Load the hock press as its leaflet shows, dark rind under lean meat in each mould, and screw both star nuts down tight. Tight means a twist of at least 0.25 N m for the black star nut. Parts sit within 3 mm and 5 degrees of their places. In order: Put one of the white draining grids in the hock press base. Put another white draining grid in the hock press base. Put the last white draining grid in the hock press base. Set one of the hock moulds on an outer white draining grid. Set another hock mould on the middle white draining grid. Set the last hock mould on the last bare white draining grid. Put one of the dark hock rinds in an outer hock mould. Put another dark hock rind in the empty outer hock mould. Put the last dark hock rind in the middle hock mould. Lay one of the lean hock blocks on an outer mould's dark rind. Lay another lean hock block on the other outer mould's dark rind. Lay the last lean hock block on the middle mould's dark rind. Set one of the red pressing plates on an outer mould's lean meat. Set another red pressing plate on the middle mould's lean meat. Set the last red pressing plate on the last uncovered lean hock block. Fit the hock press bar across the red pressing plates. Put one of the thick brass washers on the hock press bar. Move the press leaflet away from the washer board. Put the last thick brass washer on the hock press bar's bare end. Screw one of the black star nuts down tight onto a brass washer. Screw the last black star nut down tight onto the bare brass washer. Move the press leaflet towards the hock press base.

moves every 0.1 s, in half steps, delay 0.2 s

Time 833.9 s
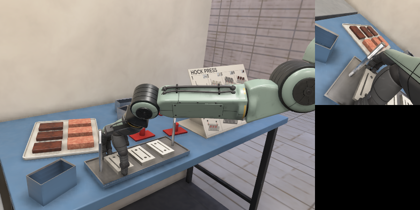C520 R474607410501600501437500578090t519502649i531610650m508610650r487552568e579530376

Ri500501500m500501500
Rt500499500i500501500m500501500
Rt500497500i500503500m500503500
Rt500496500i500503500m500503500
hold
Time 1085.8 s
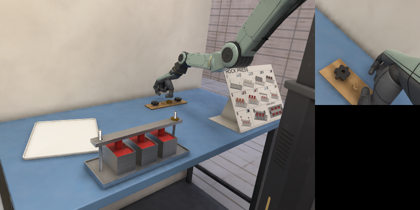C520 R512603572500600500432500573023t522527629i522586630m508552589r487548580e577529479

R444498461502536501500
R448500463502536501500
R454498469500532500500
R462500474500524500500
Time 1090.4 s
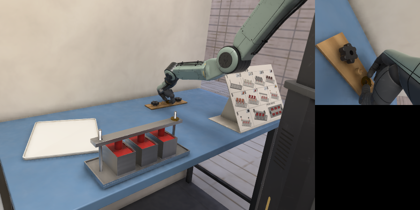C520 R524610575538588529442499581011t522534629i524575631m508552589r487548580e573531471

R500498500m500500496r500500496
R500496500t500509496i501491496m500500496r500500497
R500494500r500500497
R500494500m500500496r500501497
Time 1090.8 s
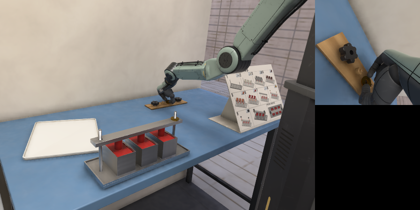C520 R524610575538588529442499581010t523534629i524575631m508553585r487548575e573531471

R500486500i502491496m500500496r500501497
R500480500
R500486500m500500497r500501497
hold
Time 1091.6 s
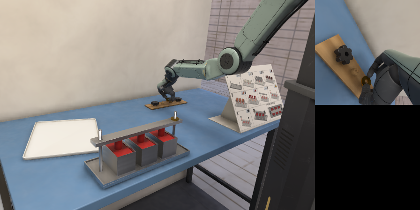C520 R524607575538588529442499581011t522535629i524575631m508553576r487551568e573532470

R481478481499500502500
R469474466498500503500
R458476450496500502500
R443478436495500504500
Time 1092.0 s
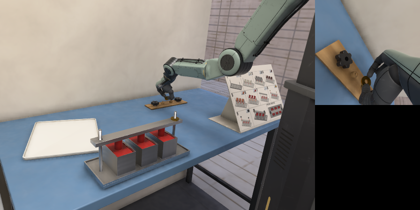C520 R520603570537588528442498581011t522535629i524575631m508554576r487551567e574533467

R436480429496500507500
R435482424496500507500
R433480423495500504500
R436480422494500506500
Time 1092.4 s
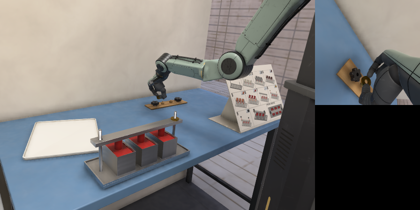C520 R506598555533591526442498581011t522535629i524575631m508554576r487551567e571535460

R436482422494498506500
R439484420494498506500
R440482418494500506500
R444482416494500506500
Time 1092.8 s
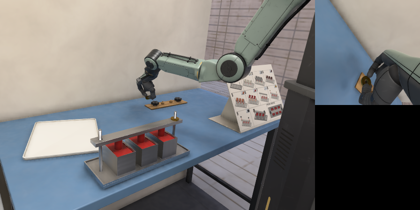C520 R491594537529593523441498581011t522535629i524575631m508554576r487551567e568536454

R447480415494500506500
R451480413493500507500
R452480411493498507500
R457482410494498506500
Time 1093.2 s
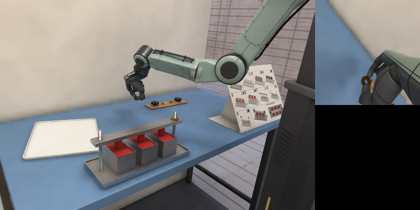C520 R479590518524595519441498581011t522535629i524575631m508554576r487551567e565536449

R461482407494500506500
R465480405494500506500
R468480404494500506500
R472480405494500506500
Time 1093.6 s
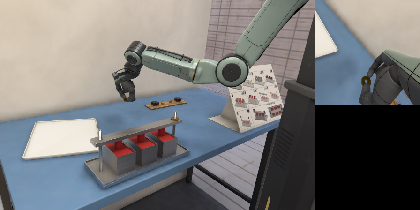C520 R470586496519597516440499580011t522535629i524575631m508554576r487551567e563536442

R476482402492498505500
R482482401491498506500
R484480401493500507500
R487480400494500506500
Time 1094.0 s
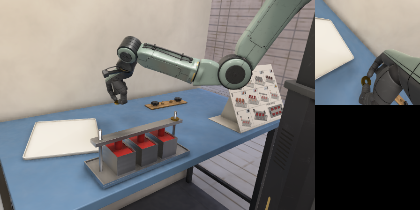C520 R465582474515598512440499580011t522535629i524575631m508554576r487551567e563536436

R493482399494498506500
R494482400494498506500
R497482399494500506500
R500482398492500505500
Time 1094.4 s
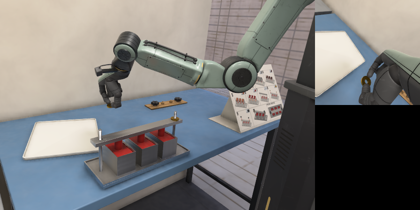C520 R462578452509599508439499579011t522535629i524575631m508554576r487551567e564537429

R503482398492498505500
R504482399495498504500
R506484400495500504500
R506486404494500506500
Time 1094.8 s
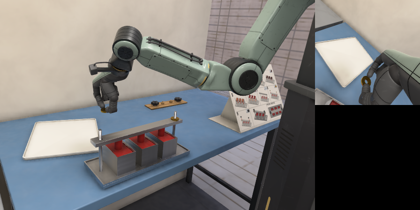C520 R463574429505600505439499579011t522535629i524575631m508554576r487551567e564536422

R506490412494500506500
R504496425495498504500
R504504441496498502500
R502516463
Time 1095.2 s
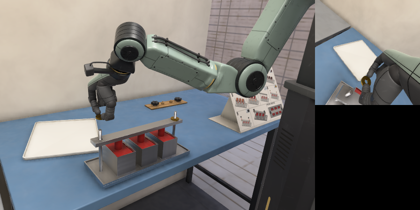C520 R464572409500600502439499579011t522535629i524575631m508554576r487551567e564536415

R502522482
R500514496
R502504501
R502500501497500501500
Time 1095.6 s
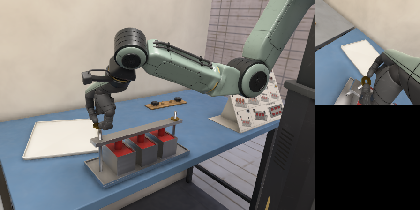C520 R464575403500600501438499579011t522535629i524575631m508554576r487551567e564535414

hold
hold
R502502501
R504506500
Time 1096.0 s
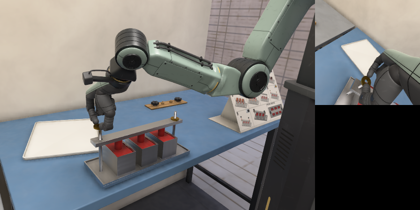C520 R464575403500600500438500579011t522535629i524575631m508554576r487551567e564536414

R504506500
R504504500
R500504500
R497502501
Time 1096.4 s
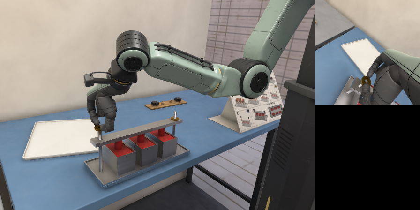C520 R465576404500600500438500579011t522535629i524575631m508554576r487551567e565536414

R497500498
hold
R501502498
R503502499
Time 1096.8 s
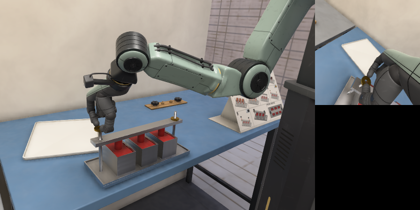C520 R465577403500600500438500579011t522535629i524575631m508554576r487551567e565536414

R502502501
R501502503
hold
R499502502
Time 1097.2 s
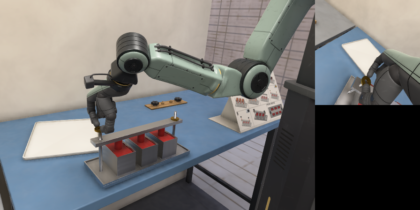C520 R465577403500600500438500579011t522535629i524575631m508554576r487551567e565536414

R498502499
R498502499
R500502500
hold
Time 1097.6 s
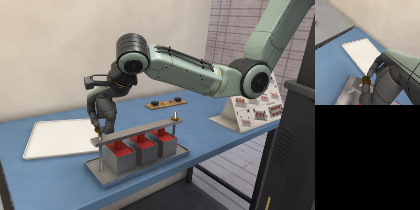C520 R465578403500600500438500579011t522535629i524575631m508554576r487551567e565536414

hold
hold
R500508500500498500500
R501516498
R501522498
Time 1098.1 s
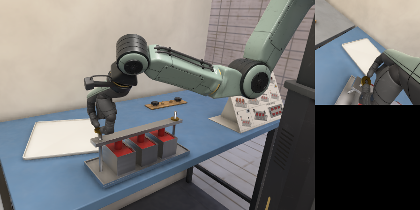C520 R465579403500600500438500578011t522535629i524575631m508554576r487551567e566536414

R500524500
R502518501
R502512501
R500506500
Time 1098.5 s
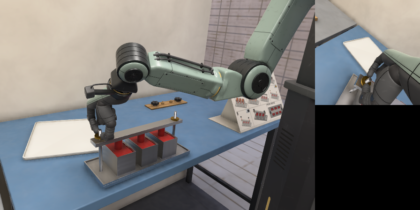C520 R465583403500600500438500578011t522535629i524575631m508554576r487551567e566537415

hold
hold
Rt500506498i501493497
Rt500502499i500497499
Rt500499500i500501500
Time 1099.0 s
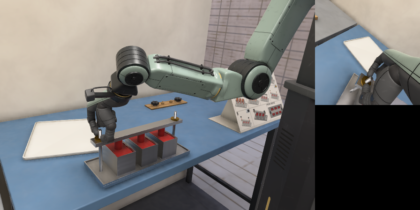C520 R465584403500600500438500578011t522535629i524575631m508554576r487551567e566537415

hold
Rt500498500i500502500
Rt500497500i499504500m500499504r500499504
Rt500494500i499507499m500499507r500498507
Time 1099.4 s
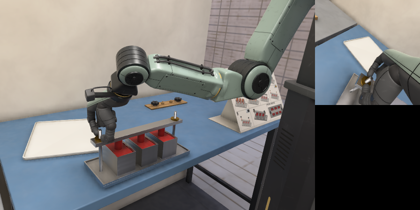C520 R465584403500600500438500578012t522533629i524576631m508554576r487551567e566537415

Rt500497500m500500507r500498509
Rm500500507r500499507
Rm500500507r500499505
R500496500
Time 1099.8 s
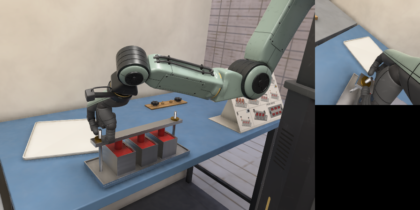C520 R465584403500600500438500578020t522529629i523583630m508553584r487549576e566537415

R500478500m500500503r500500502
R500458500
R500448500m500500501
R501452498
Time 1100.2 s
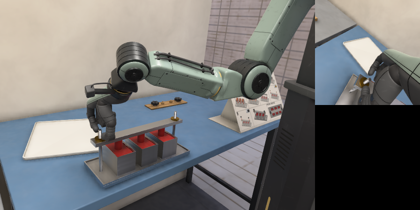C520 R465579403500600500438500578019t522529629i523583630m508552589r487548579e566536415

R500472500501500498500
R500490500
hold
hold
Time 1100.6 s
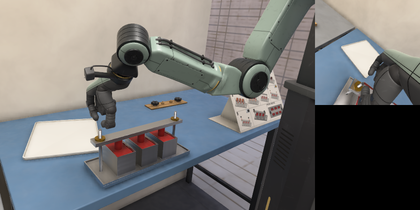C520 R465573403500600500438500578019t522529629i523583630m508552590r487549580e564536414

Ri500500501
Rt500498504i499504507m500500505
Rt500487515i500517517m499502524
Rt501473519i501532518m498526549
Rt501465514i507533511m500564552
Rt499471504i507522502m501562533
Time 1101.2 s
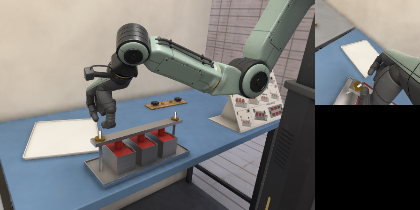C520 R465573403500600500438500578033t522522640i522596644m507552606r487549580e564536414

Rt497485498i506509499m502544510
Rt497494498i503503499m501520500
hold
R501500503t499502501i501499500m500498499
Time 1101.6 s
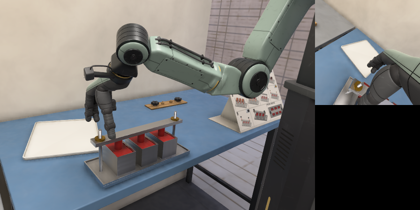C520 R465573403500600500438500578114t521488648i530624650m508619650r487549580e564536414

R504494517500498500500t500506501i500497500m500491500
R508488533500496500500t500510501i500495499m500488500
R514492556500496500500t500511500i500495498m500489500
R520500574502494501500i501495498m500489500
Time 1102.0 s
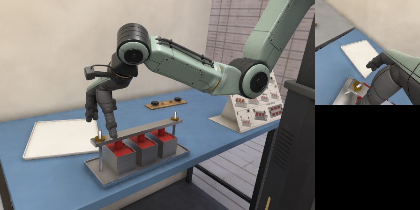C520 R466572406501600500437500578108t520490648i530616652m508618650r487549580e566537416

R524510590502492501500t500506499i501494499m500489500
R525514600500492500500t500504499i500492500m500489500
R525518603500492500500t500507500i500490500m500489500
R525518603502492501500t500509500i500490500m500489500
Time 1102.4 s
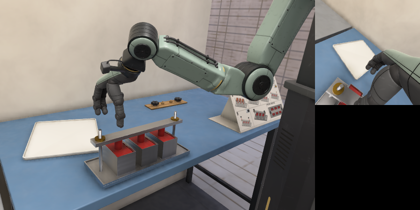C520 R470572423500600501433500574086t520502649i531609650m508604650r487549580e575541424

R527518604502492501500t500511500i500490500m501495500
R527518604502492501500t500510500i500489500m501495500
R524518605502492501500t500510500i500495500m500497500
R524518605502492501500t500508500i500495500
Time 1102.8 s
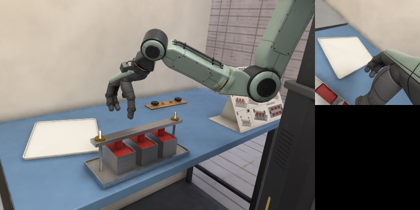C520 R475576446500600500428500569063t520513649i531597650m508593650r487549580e584543431

R527518604502494501500t500503500
R525518603502494501500t500499500i500499500
R525518603502492501500t500505499i500497500m500497499r500500499
R527518604502492501500t500501500i500499500m501500500r500499500
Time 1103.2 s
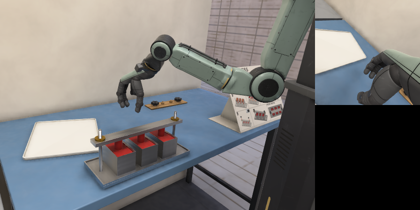C520 R481580470500600500424500565050t520521649i531590650m508590650r487549580e589544435

R527518604502492501500t500504500i500498500m500499500r500499500
R525518603502492501500t500499500i500501500m500501500r500500501
R525518603502492501500m500501500
R524518605503492502500t500499500
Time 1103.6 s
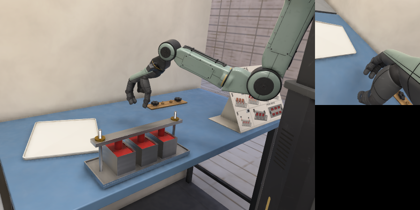C520 R487585493499600500420499559046t520523649i531589650m508589650r487548580e589544440

R525518603503492502500
R525516603502494501500
R525516603502494501500
R524516605502492501500
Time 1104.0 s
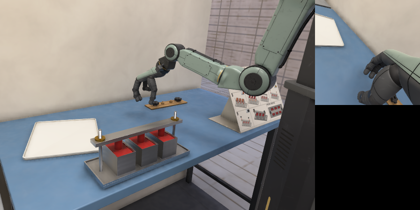C520 R492589516498600501416498554048t520522649i531590650m508590650r487548580e585542448

R527518604502492501500
R525518603502492501500
R524516598503492499500
R523514592503494499500
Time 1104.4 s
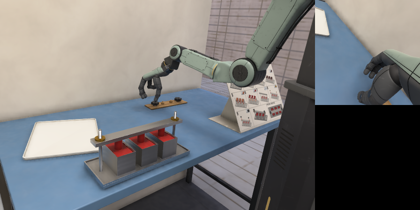C520 R498593539497600501413497548048t520522649i531590650m508590650r487548580e580537463

R518510573502496501500
R515506552500496500500
R507504526
hold
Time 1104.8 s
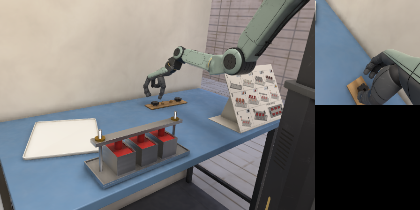C520 R502596558497600501410497544048t520522649i531590650m508590650r487548580e577530476

hold
hold
R500518500502500501500
R503536499
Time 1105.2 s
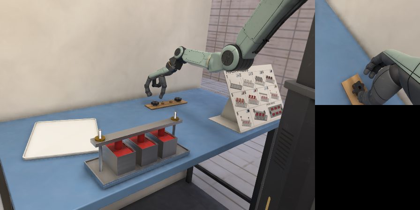C520 R503596560497600501410497544048t520522649i531590650m508590650r487548580e577530477

R503540499
R502534501
R500528500
R500520500
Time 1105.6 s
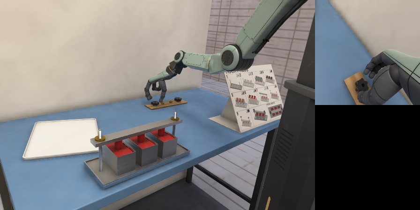C520 R503603560497600502410497543048t520522649i531590650m508590650r487548580e577529478

R500510500
hold
hold
Rt500502500i500498500m500499500
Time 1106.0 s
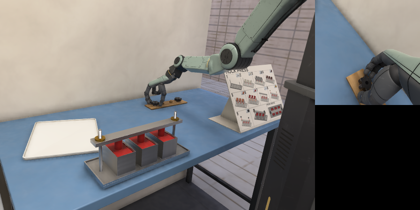C520 R503607560497600502410497543048t520522649i531590650m508590650r487548580e576529478

Rt500505500i500495500m500495500
Rt500505500
Rt500505500i500495500m500495500
Rt500504500i500495500m500495500
Rt500504500i500495500
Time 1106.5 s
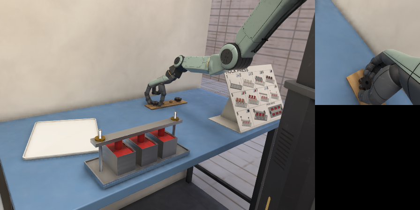C520 R503607560497600502410497543039t520527649i531585650m508585650r487548580e576529478

Rt500499500i500498500m500495500
Rt500505499i500498499m500498499r500500499
Rt501515496i499494498m499495498r500500497
Rt502525493i499490497m499491496r500500496
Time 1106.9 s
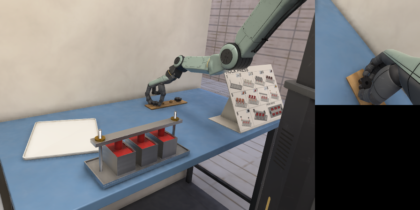C520 R503607560497600502410496543035t520527649i531582650m508581650r487548580e576529478

Rt502525493i498489497m499490496
Ri498488497m500489496r500500496
hold
R500496500r500500497
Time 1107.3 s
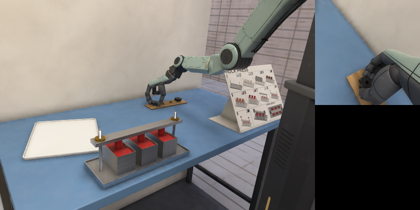C520 R503607560497600502410497543031t520531648i530581649m508581649r487548576e576529478

R500490500r500501497
R500484500
R501480498r500501497
R501484498
